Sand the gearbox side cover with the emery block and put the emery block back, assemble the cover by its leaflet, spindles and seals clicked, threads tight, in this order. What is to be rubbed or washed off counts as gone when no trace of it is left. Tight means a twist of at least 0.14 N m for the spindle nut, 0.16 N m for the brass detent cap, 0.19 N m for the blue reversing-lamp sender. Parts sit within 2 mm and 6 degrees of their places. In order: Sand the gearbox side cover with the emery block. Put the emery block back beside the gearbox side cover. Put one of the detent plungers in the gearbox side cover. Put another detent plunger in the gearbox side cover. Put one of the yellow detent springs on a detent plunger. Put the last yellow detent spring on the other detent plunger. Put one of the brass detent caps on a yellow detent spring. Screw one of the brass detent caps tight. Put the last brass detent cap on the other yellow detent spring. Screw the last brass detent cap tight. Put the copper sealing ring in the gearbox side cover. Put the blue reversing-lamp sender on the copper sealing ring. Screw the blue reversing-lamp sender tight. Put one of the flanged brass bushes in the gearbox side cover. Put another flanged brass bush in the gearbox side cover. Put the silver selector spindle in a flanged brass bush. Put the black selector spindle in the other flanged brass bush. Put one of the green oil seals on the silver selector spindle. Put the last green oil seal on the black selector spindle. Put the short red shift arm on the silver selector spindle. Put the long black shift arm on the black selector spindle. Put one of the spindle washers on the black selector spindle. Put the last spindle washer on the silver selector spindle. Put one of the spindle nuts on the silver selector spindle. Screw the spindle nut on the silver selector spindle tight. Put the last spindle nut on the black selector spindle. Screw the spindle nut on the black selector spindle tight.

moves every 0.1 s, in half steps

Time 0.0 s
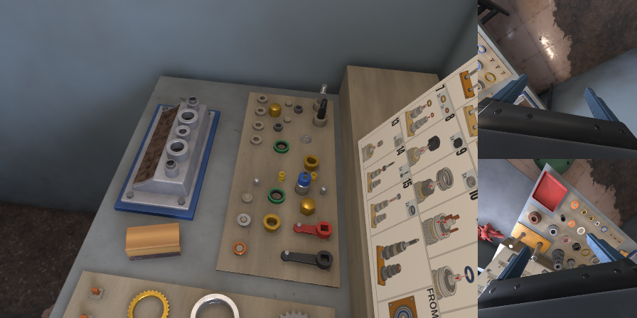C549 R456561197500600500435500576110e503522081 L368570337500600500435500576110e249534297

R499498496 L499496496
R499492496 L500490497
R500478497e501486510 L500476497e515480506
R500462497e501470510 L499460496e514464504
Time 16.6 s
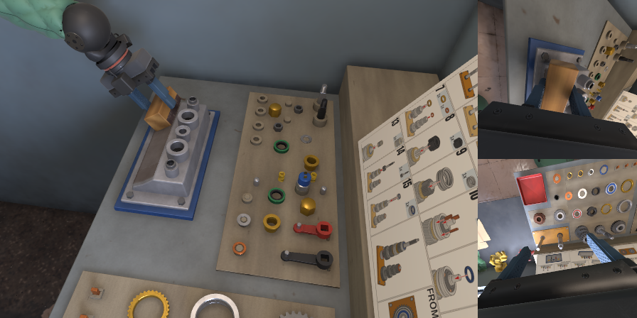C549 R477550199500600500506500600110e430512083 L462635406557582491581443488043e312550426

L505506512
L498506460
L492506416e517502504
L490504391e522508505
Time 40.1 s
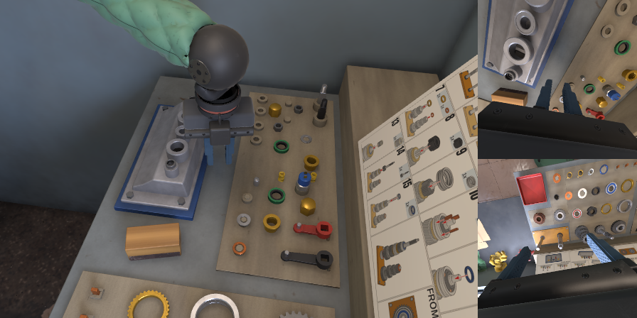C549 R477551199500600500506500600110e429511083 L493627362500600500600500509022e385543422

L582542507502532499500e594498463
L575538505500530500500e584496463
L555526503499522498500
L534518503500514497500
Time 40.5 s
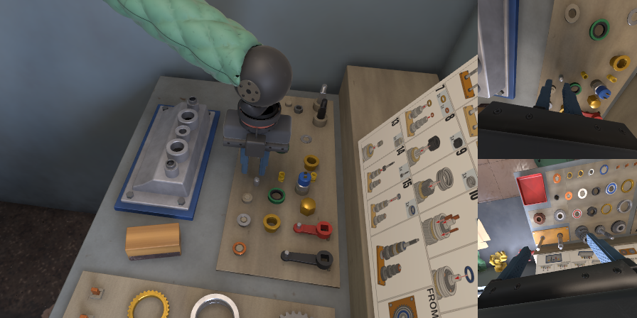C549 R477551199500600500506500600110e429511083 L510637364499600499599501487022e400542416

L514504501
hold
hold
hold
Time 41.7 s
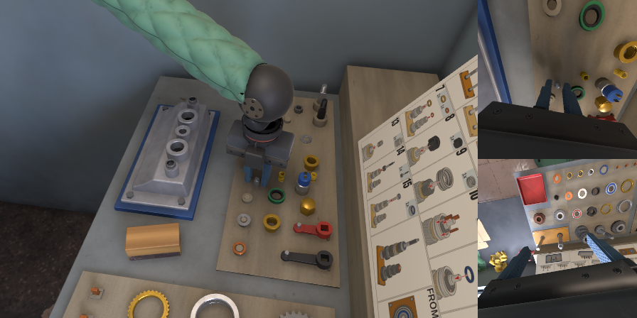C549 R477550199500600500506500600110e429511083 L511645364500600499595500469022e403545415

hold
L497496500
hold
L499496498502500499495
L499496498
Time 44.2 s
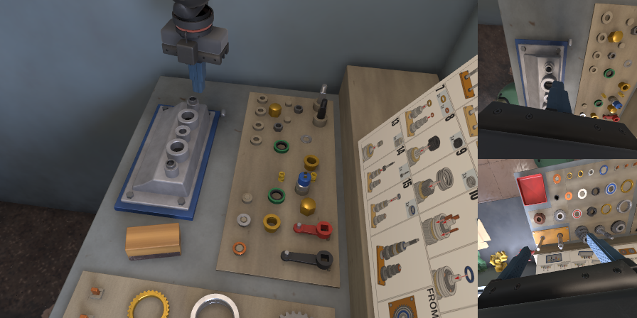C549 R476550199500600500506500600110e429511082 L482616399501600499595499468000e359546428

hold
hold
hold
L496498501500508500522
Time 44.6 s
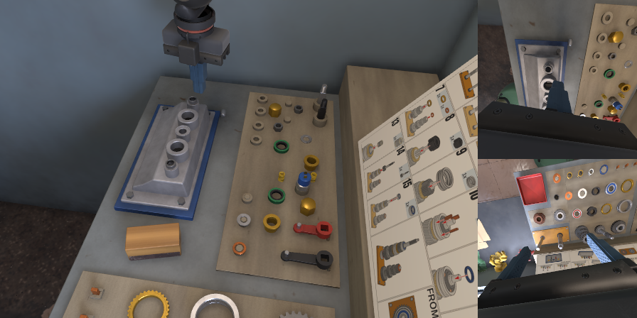C549 R477551199500600500506500600110e429511082 L482616399500600500595500469000e359546428

L496500501500518500500
L495504504500524500500
L497506505500530500500
L495506507502534499500
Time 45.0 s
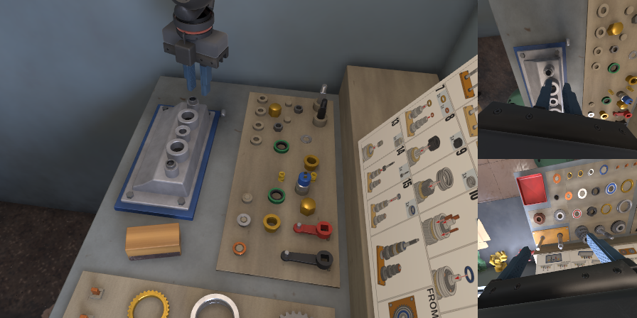C549 R477550199500600500506500600110e429511082 L482618400500600500588500453022e359546428

R497498497 L494506505502534499500
L494506505500534500500
L495506507500534500500
L495506507500534500500
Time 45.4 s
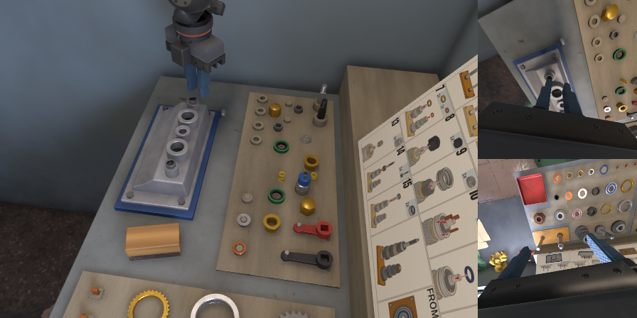C549 R477551199500600500506500600110e429511082 L481620402500600500573500431022e358547428

L495506507500534500500
L494506505500534500500
L494506505499534498500
L494506505500532497500
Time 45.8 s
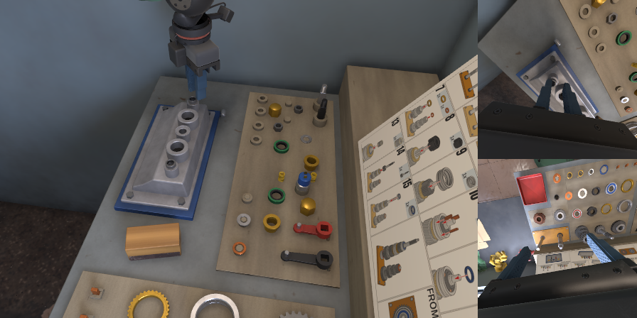C549 R477551199500600500506500600110e429511082 L480622403500600500555500417022e357547429

L495504507502528499500
L495502504500522500500
L496500501500514500500
hold
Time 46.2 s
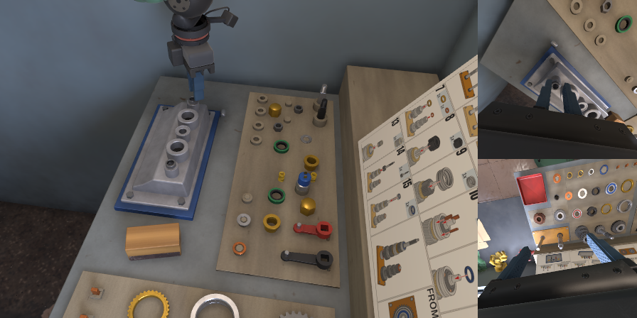C549 R477551199500600500506500600110e429511082 L480624405500600499539499408022e356547429

hold
hold
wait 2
L499496498500492500497
L499496498500482500500
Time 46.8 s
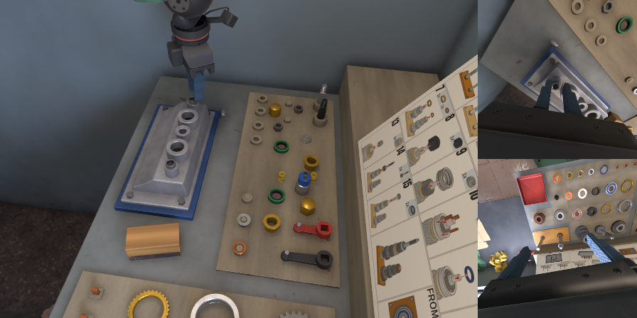C549 R477551199500600500506500600110e429511082 L480624405500600500541500409021e356547429

L497496497500472500500
L497496497500466500500
L497496497500464500500
L497496497500462500500
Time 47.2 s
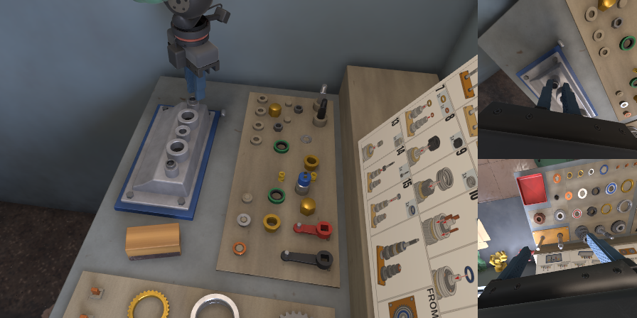C549 R477551199500600500506500600110e429511082 L480624405500600500560500420019e356547429

L497496497500462500500
L497496500500462500500
L497496500500464500500
L497496497500462500500
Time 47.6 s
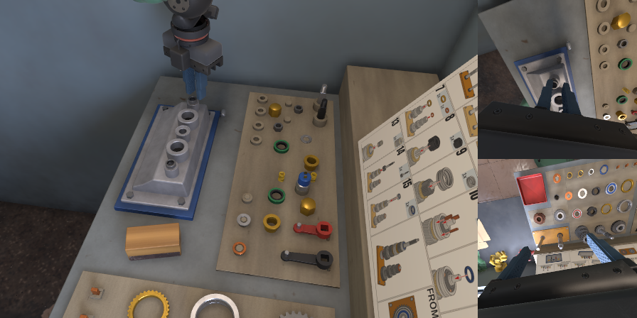C549 R477551199500600500506500600110e429511082 L479624405500600499582500443019e356547429

L497496497502462499500
L497496497502464499500
L497496497500464500500
L497496497500462500500
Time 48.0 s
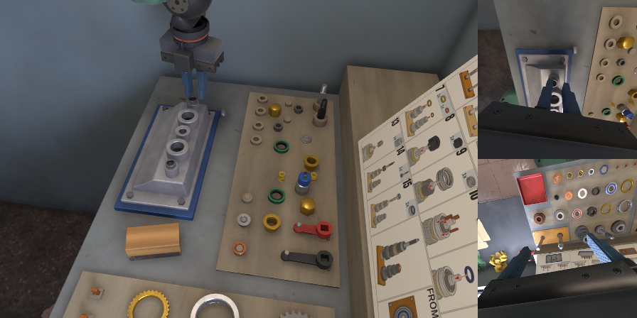C549 R477551199500600500506500600110e429511082 L479624404500600500595500468019e356547429

L497496497500462500500
L497496497500464500500
L499496498500464500500
L497496500500462500500
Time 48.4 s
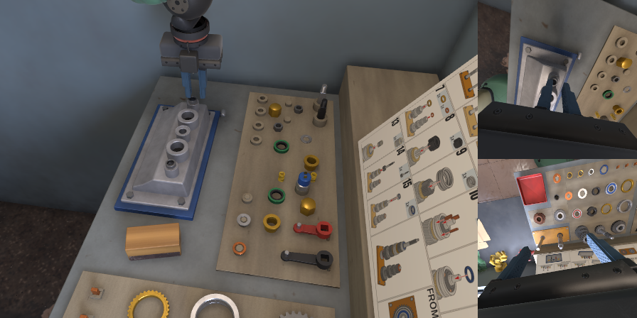C549 R477551199500600500506500600110e429511082 L479624404500600500600500493019e356547429

L496494498500464500500
L497494497500464500500
L497496497500462500500
L497496497500462500500
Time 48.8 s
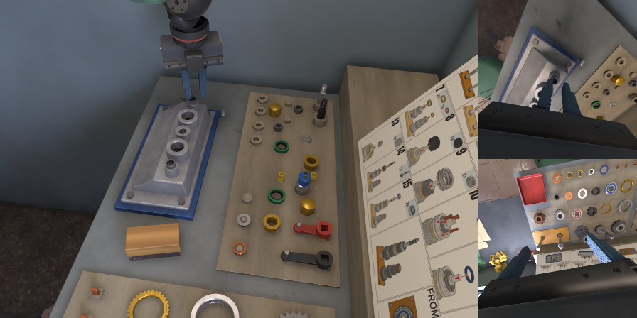C549 R477551199500600500506500600110e429511082 L479624404500600500597500524019e356547429

L497496497500464500500
L497496497500464500500
L497496497500464500500
L499496498500462500500
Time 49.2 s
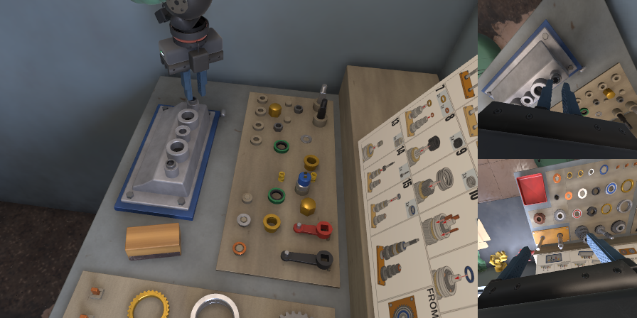C549 R477551199500600500506500600110e429511082 L479624404500600500586500550019e356547429

L499496498500462500500
L497496497500464500500
L497496497500466500500
L496496498500468500500
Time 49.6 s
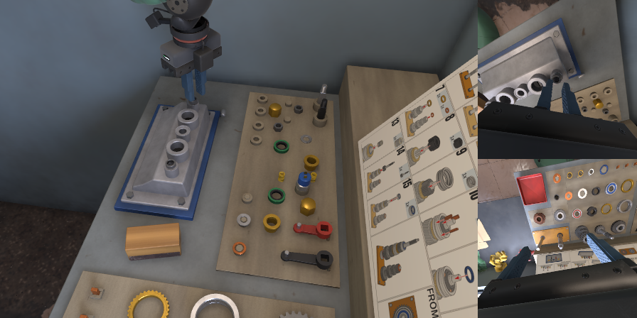C549 R477551199500600500506500600110e429511082 L479624404500600500572500569019e356547429

L496496498500474500500
L497496497500484500500
L499496498
L499496498500498500500
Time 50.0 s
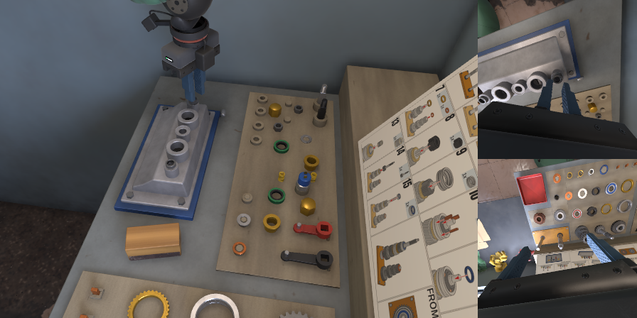C549 R477551199500600500506500600110e429511082 L479624404500600500562500578019e356547429

hold
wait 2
L500496500502492499503
L503496500502482499500
L504496502500476500500
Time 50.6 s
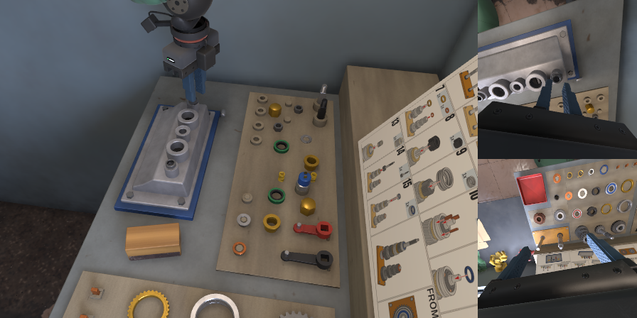C549 R477551199500600500506500600110e429511082 L479624404500600500557500582022e356547429

L505496503500470500500
L507496502500466500500
L507496502500466500500
L508496504500466500500
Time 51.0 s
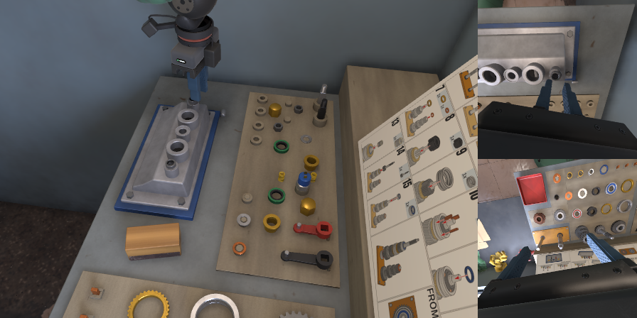C549 R477551199500600500506500600110e429511082 L481624405500600500535500594022e358547428

L508496504500466500500
L508496504500466500500
L507496502500466500500
L507496502500466500500
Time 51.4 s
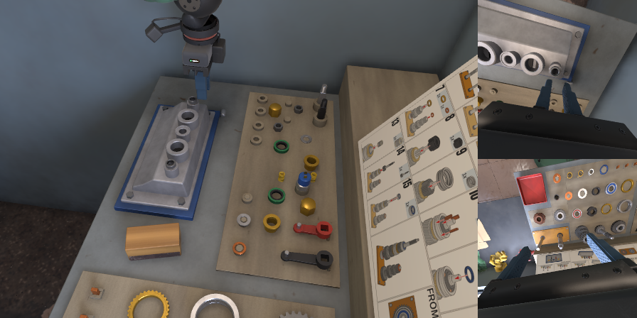C549 R477551199500600500506500600110e429511082 L483624406500600500510500599022e360547428

L507496502502466499500
L505496503502466499500
L505496503500470500500
L504496502500480500500
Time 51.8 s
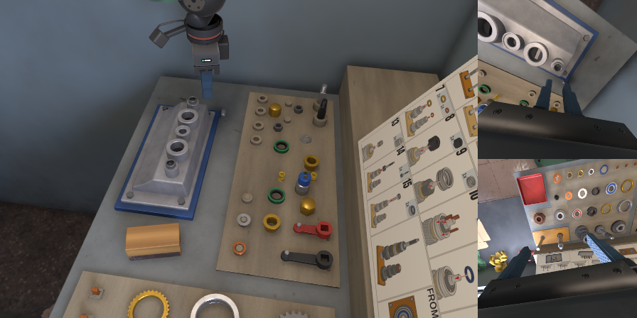C549 R477551199500600500506500600110e429511082 L485624407500600500485500599022e362547428

L503496500500488500500
L499496498500494500500
hold
L499494498
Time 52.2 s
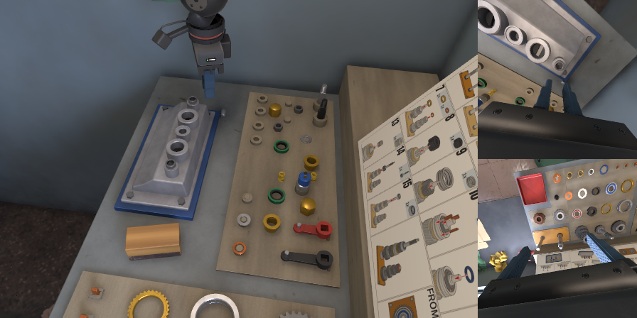C549 R477551199500600500506500600110e429511082 L486624407500600500479500598022e362547428

hold
hold
hold
L497498500500490500500
L497502503500482500500
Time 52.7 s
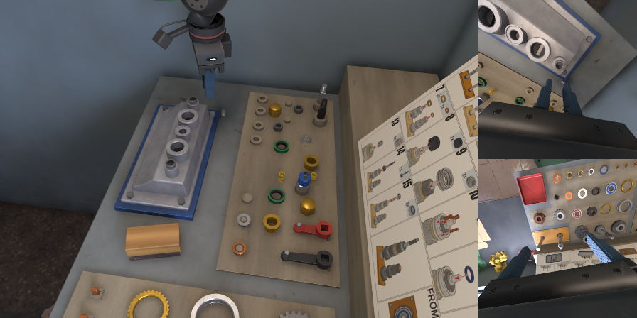C549 R477551199500600500506500600110e429511082 L486624407500600500477500597022e362547428

L497506505500478500500
L498512507500478500500
L498522504500486500500
L497532500
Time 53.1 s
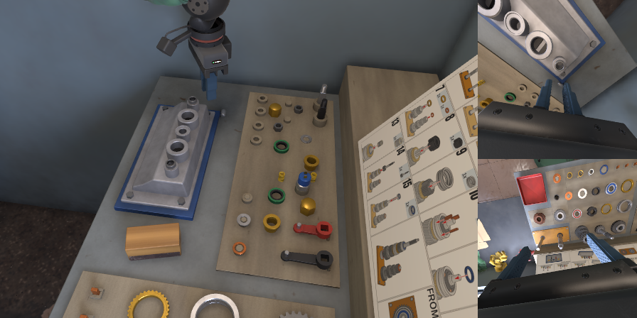C549 R477551199500600500506500600110e429511082 L486627409499600500464500593022e363547428

L497536497
L497536497502500499500
L499538498
L497536500
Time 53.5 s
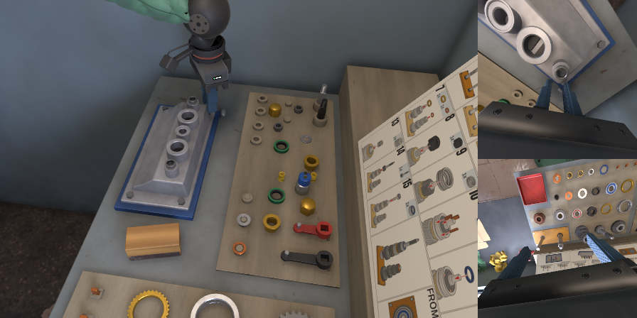C549 R477551199500600500506500600110e429511082 L486635409500600500463500593022e365548427

L497532500
L496526498
L494520500
hold
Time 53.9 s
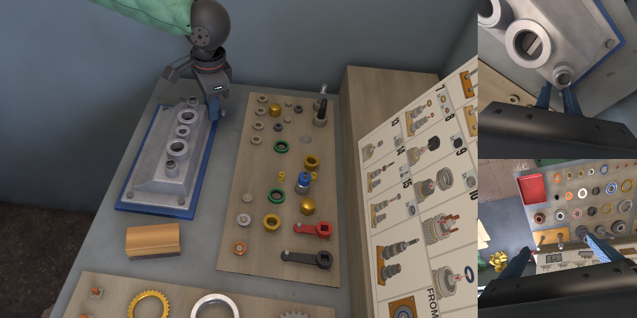C549 R477551199500600500506500600110e429511082 L486641408500600500463500593022e366549427

hold
hold
L493480498
L493454498
